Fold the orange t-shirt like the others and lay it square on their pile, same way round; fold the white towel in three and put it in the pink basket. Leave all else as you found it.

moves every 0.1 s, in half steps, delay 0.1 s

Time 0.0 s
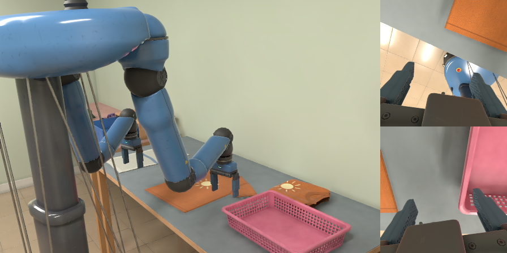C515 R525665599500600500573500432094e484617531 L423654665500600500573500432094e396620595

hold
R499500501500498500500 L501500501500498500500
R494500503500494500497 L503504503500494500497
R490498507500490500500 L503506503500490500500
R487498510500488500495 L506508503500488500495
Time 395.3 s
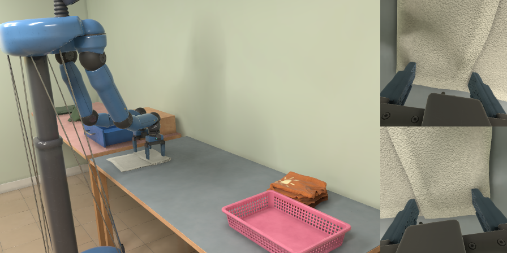C515 R435683776497600498584504554090e407609705 L411683813498600498416497446088e348617768

R451474465501500498500 L442474476501500498500
R445476460501500498488 L434478474501500498494
R443482459501500498500 L434484474501500498500
R443490459501500498495 L436490475501500498495
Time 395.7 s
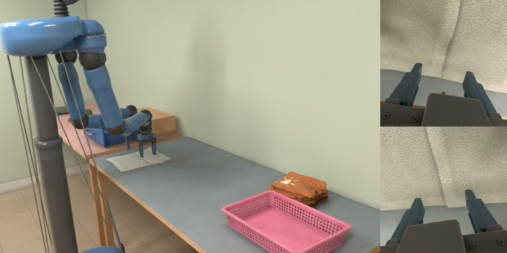C515 R426678769499600499584502554070e402613696 L400678809499600499416499446070e339618761

R447496461 L440496475
R447500463500500500495 L440500475500500500494
R449504464 L440504475
R447506463499500502495 L441506474500500500496
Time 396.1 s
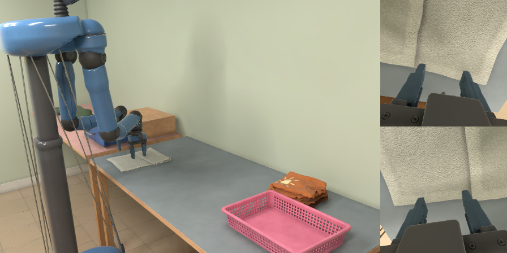C515 R414677760500600499584501554060e396617684 L386677803500600500416500446059e327618752

R447510463 L443508475
R451512465500500500497 L445512476499500502497
R458512470 L451514477
R464512474 L459512482
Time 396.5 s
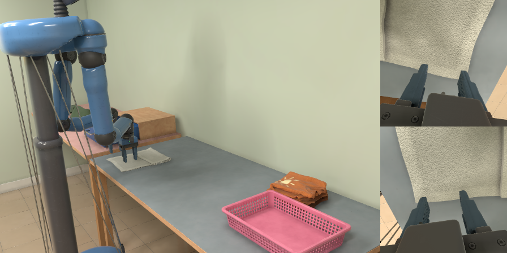C515 R403679753500600499584501554052e393618675 L374679798500600499416499446052e319616742

R474510482 L471510487
R482508487 L478508489
R490504494
L497502498500500500497
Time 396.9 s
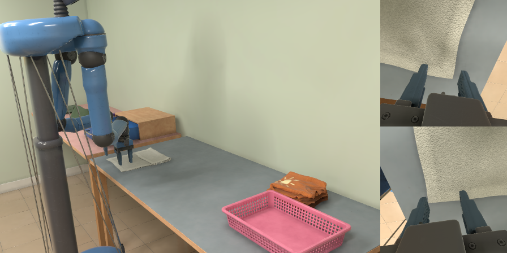C515 R397681749500600499584501554052e392619670 L368681795500600499416499446052e315614736

L500500500500500500497
L500500500500500500497
hold
L500500500500500500497
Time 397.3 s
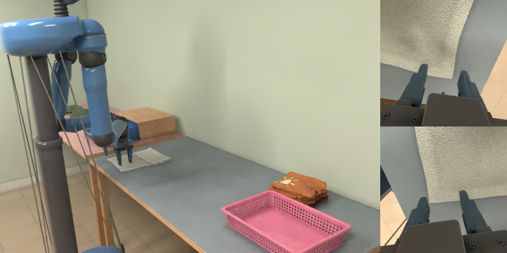C515 R397681749499600499584501554052e392619670 L368682795500600499416499446050e315614736

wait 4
R497498501 L497498501
hold
hold
R500500500
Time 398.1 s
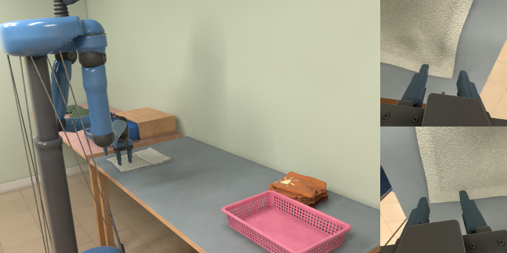C515 R397681749499600499584501554052e392619670 L367681795500600499416499446049e315614736

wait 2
R503504499 L502504504
R503510499 L505510508
R504516498 L505514510
R505518499 L507518511503500499500
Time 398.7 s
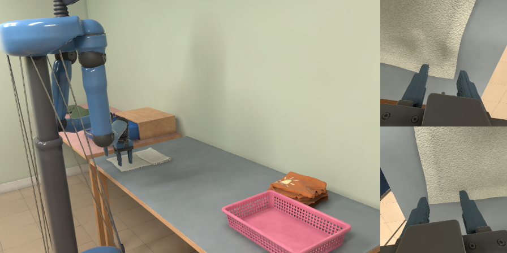C515 R397683749499600499584501554052e392619670 L368683796500600499416499446049e316615737

R505520499 L507518511
R503520499501500498500 L505518508
R500518500 L502518504
R500516500 L500516500
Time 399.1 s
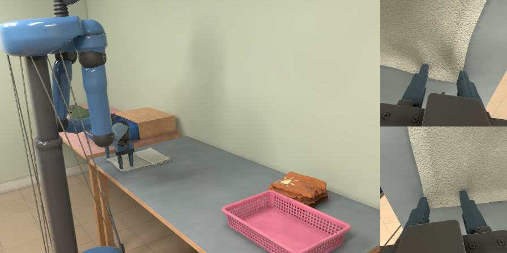C515 R398688749500600499584500554052e392619670 L369688798500600500416500446049e317615739

R500512500 L500512500
R500508500 L500508500
L500504500
R500502500500500500497
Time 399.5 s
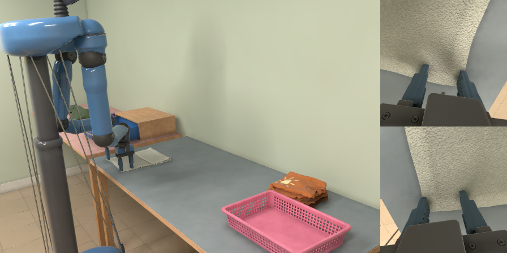C515 R398690749500600499584500554052e392619670 L369690798500600500416500446049e318615739

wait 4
R500500500
hold
hold
hold
R500502500 L500502500
R500504500 L500504500
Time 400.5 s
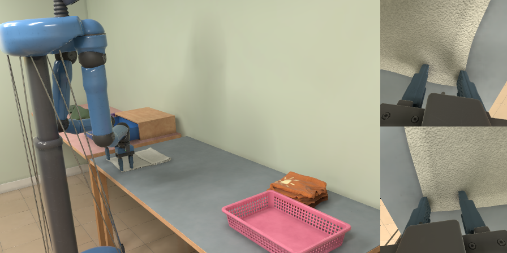C515 R398690749500600499584500554049e392619670 L369690798500600500416500446049e318615739

R500504500
L500504500
R500504500
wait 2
R500504500500500500494 L500506500500500500494
R502506501
R503504502499500502490 L502504501500500500490
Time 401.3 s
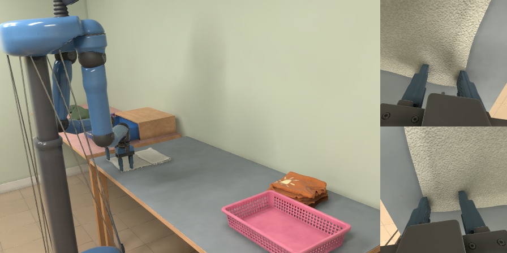C515 R398690749500600500584500554049e392619670 L369690798500600500416500446049e318615739

R503504502 L503506502
R503506502500500500490 L505506503500500500492
R505504503 L507506504
R505504503500500500497 L505506503500500500496
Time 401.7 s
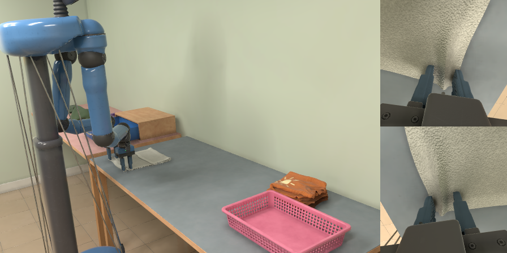C515 R399690749500600500584500554030e392619671 L370690798500600501416501446031e318616740

L505506503
R505504503499500502493 L505506503500500500493
R505506503 L504506505
R505506503500500500496 L504506505499500502496
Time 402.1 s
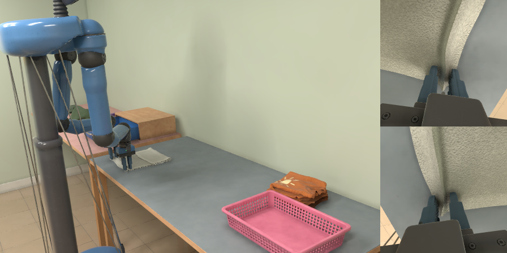C515 R400690750500600500584500554021e392618672 L371690799500600501416501446020e318616740

R505504503 L505506503
R505504503500500500493 L505506503500500500493
R505506503
R506506501498500499494 L505506503500500500495
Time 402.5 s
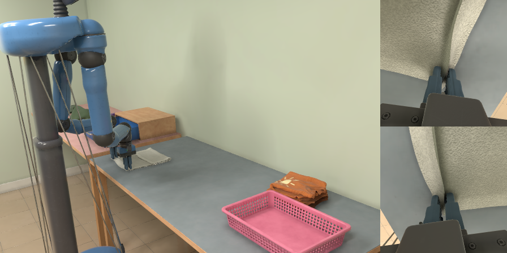C515 R401690750500600500584500554011e392618672 L371690799500600501416500446011e319616741

R508506502498500499494 L506506506500500500495
R510506503 L508506507
hold
L505504503
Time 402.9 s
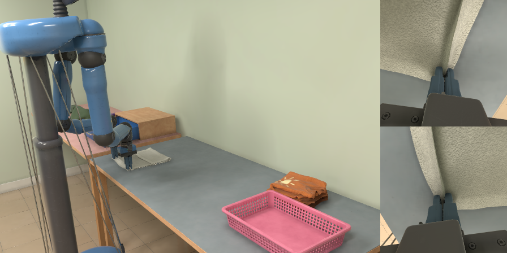C515 R402690751500600500584500554006e392618673 L372690800500600500416500446005e320616742

L503504502500500500490
hold
hold
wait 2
R503500502 L503500502
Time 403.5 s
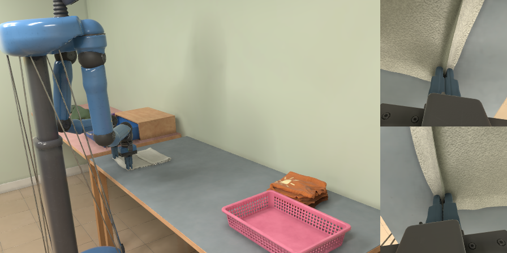C515 R402690751500600500584500554006e392618673 L373690800500600500416500446004e320616742

R505494503 L505494503
R506492501499500502490 L507492504499500502500
R506490501 L507488504
R507486504499500502500 L505486503499500502500
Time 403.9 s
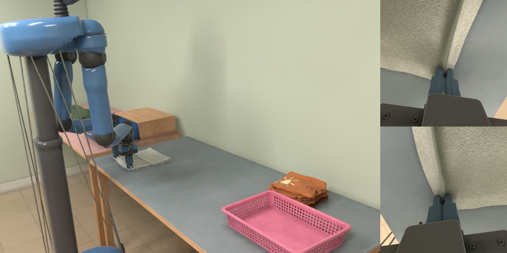C515 R403688752499600499584501554005e392618673 L374688801499600500416499446004e321617743

R509484505 L507484504
R511482505499498502500 L509482505499500502500
R513480506498498503500 L512482507498500503500
R515478509498500503500 L515480509498500503500
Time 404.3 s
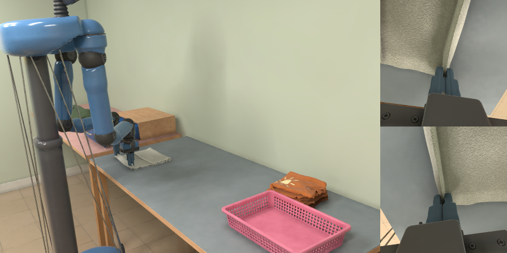C515 R405685752498600499584502555005e393618675 L375685802498600499416498446004e321617744

R518478509 L516478508496500502500
R520476510498500503500 L518476509496500502500
R522476511 L522476511498500503500
R525476513498500503500 L523476512498500503500
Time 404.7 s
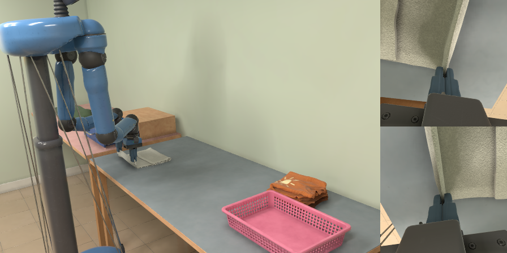C515 R409680755496600498584505555005e394618678 L379680804496600497416496446004e325618748

R525478513498500503500 L522478513497500505500
R527480514498500503500 L524482515
R527482514496500502500 L527484514498498503500
R528484515496500502500 L527484514498500503500
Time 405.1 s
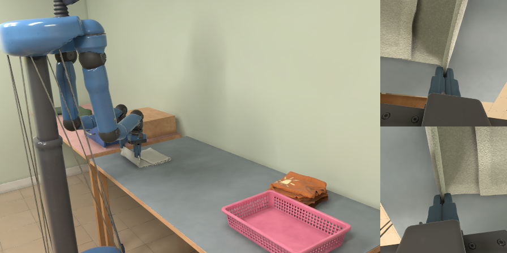C515 R415674758493600496584508554005e397617684 L385675807493600496417492446004e331619755

R527488514498500503500 L527486514498500503500
R528490515498500503500 L527490514497500505500
R528492515498500503500 L528492515
R530494516497500505500 L528494515498500503500
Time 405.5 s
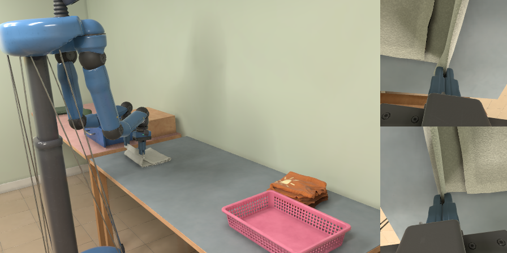C515 R421672761491599494583511554005e399616688 L391673810491599494417489446004e336619759

R530496516 L528498515498500503500
R530500516498500503500 L528500515498500503500
R528502515498500503500 L528502515498500503500
R528504515498500503500 L528502515498500503500
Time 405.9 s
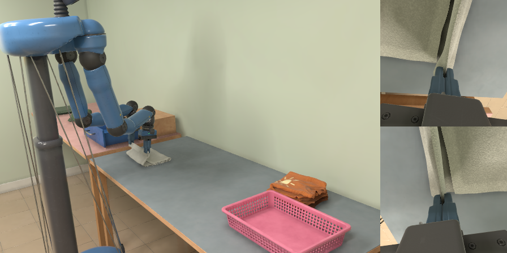C515 R428672765488599493583514554005e404613696 L398673814488599493417486446004e344618766

R528506515498500503500 L527504514498500503500
R528508515498500503500 L525508513498500503500
R527510514498500503500 L525510513498500503500
R525514513 L527512514498500503500
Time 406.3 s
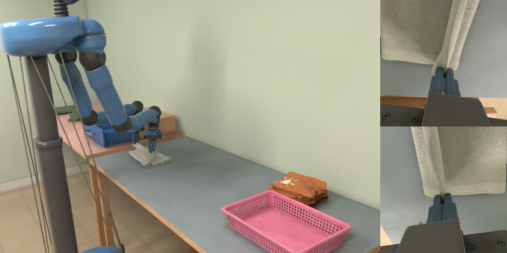C515 R434674768486599491583517554005e407610700 L403674816486599491417484446004e349616770

R525514513496500502500 L525514513496500502500
R525516513 L523516512496500502500
R523518512498500503500 L522518511498500503500
R520520510 L520518510
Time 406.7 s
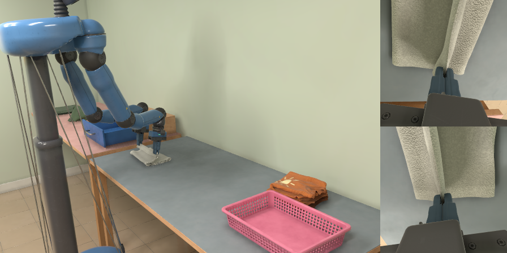C515 R439677771484598489582519554005e412607706 L409677819484598489418481447004e355614775

R518518509499500502500 L516518508499500502500
R516516508499500502500 L515516507
R513516506 L512514507
R510514506 L510514506
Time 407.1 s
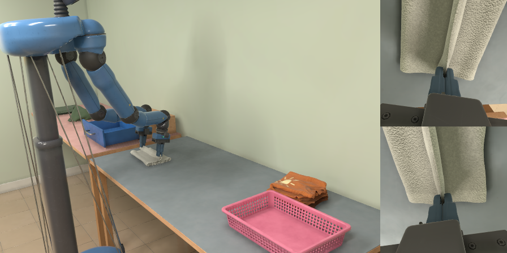C515 R443682773482598488582521553005e417602712 L413682821483598489418479447004e361612779

R509512505 L507514504
R507510504 L507510504
R505510503 L506508501
R504508500 L504508500
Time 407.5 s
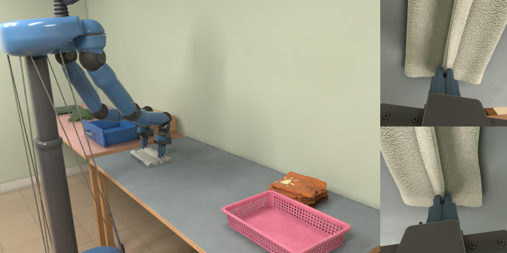C515 R445685774482598489582521553005e419599715 L414684822483598489418479447004e363610780

R503506499 L503506502
R502502501
hold
hold
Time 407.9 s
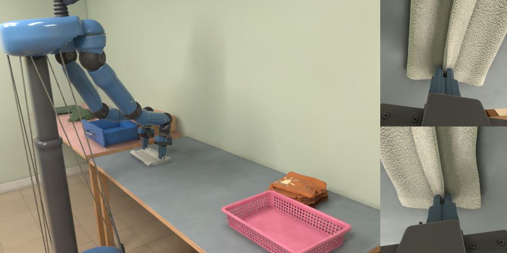C515 R446685774482598489582521553005e420598716 L415685822483598489418479447004e364610781

hold
R502500501500500500510 L500500500500500500510
R503498502500500500513 L502500501500500500513
R505498503 L503500502
R506498501500500500521 L505500503502498501521
R505498503 L505498503
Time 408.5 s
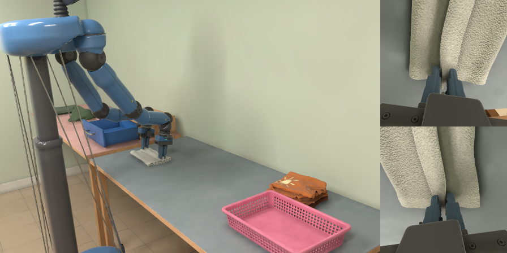C515 R447685775482598489582521553026e420597717 L415685823483598489418479446025e364610781

R507496504500500500507 L507496504500500500507
R507496504 L507496504
R507494504501500498500 L507494504
R507490504 L507490504501500498500
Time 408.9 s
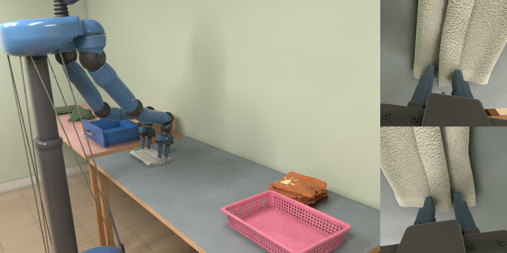C515 R448684776483598489582521553033e421596718 L417684824483598489418479446032e366609782

R505486503502500497500 L507484504502500497500
R505480503503500495500 L505480503502500497500
R503478502 L503478502502500497500
R503478502502500497500 L502478501502500497500
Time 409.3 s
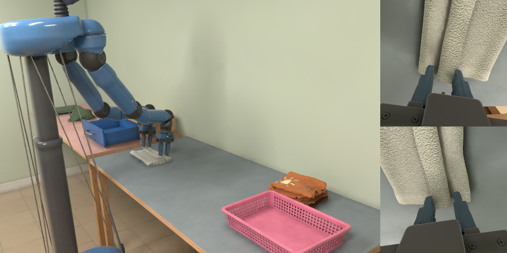C515 R449680776485598490582518554033e420598716 L418680825485598490418482446032e365609782

R502478501503500495497 L502480501503500495497
R495480501504500493500 L499480495504500493500
R488482500505500491500 L496480488505500491500
R480482498505500491494 L491482483505500491496
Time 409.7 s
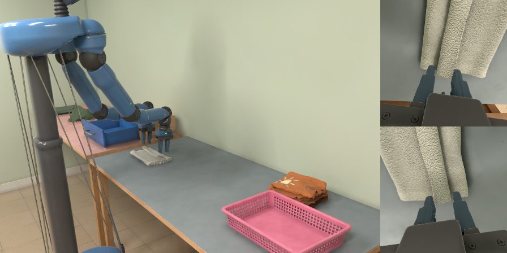C515 R449677777489599493583513554030e418601713 L418677824489599493417487446029e362611780

R476484497505500491491 L489484479505500491492
R473492498506500490500 L485492479507500492500
R473498498505500491496 L485498479507500492495
R473504495504500493500 L483504478505500491500
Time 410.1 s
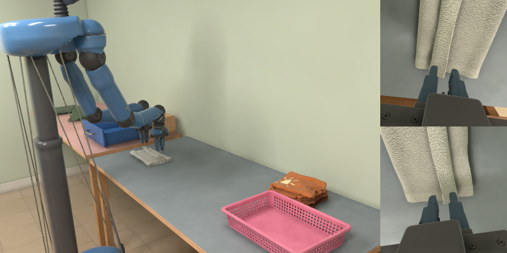C515 R444674776497600497584504554017e412606707 L415674820495600498416495445016e355614774

R472508492504500493495 L481508477505500491496
R468512490506500494500 L478512475504500493500
R470514489506500494500 L478514475504500493500
R479510492503500495500 L484510483
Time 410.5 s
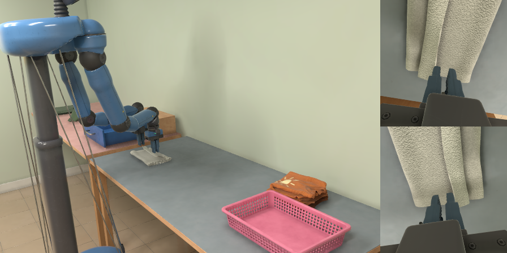C515 R437676775501600501584498554012e406610701 L411676815501600501416502445012e347617767

hold
hold
hold
hold
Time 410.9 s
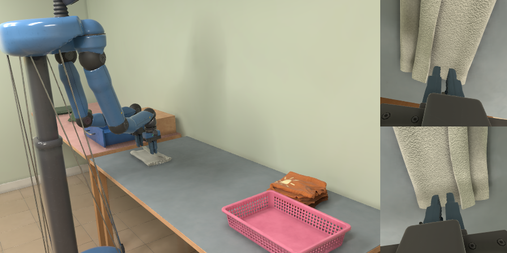C515 R436677774503600502584496554012e404612699 L410677813503600502416503445012e344618765

R498504499 L501504498
R497510501 L499510497
R496518502 L500518496501502498500
R496524502 L500524496
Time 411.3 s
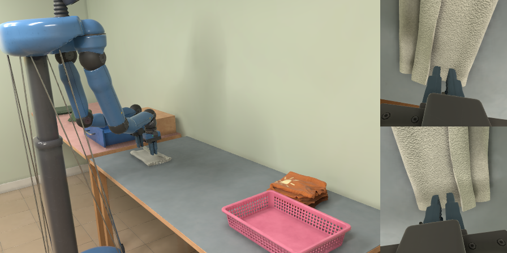C515 R435679774503600502584496554012e404611699 L410679813503600502416504446012e344618765

R496526502 L500526496
R497524501501500498500 L501524498
R500522500 L501522498501500498500
R498522499 L501520498
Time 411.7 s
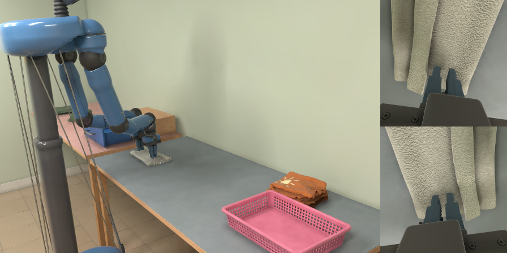C515 R435685774504600502584496554012e404611700 L410685812504600503416504446012e344618764

R500518500 L498520499
R498516499 L498518499
R500512500 L500512500
R500510500 L500508500
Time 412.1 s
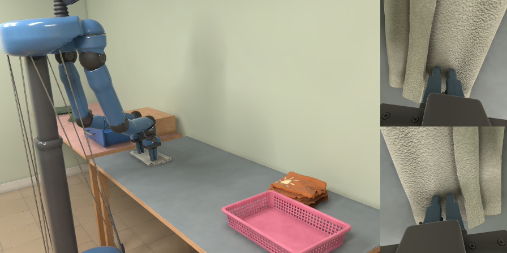C515 R435688775504600502584495554012e404611700 L410688812504600503416505446012e344618764

hold
L500506500
hold
hold
hold
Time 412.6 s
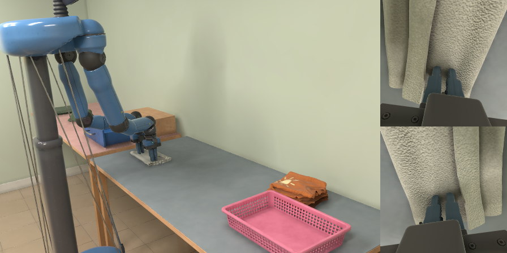C515 R435688775504600503584495554012e405611701 L410688812504600503416505446012e344618764

R502500501 L502500501
hold
hold
hold
hold
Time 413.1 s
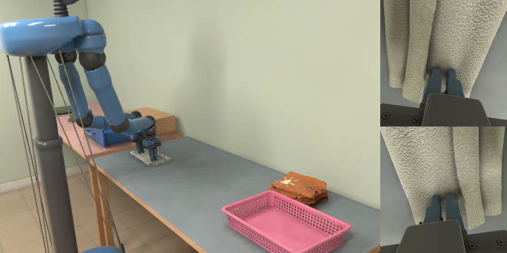C515 R435688775504600502584495554012e405611701 L410688812504600503416505446012e344618765

R500500500 L500500500
hold
hold
hold
R500500500 L500500500
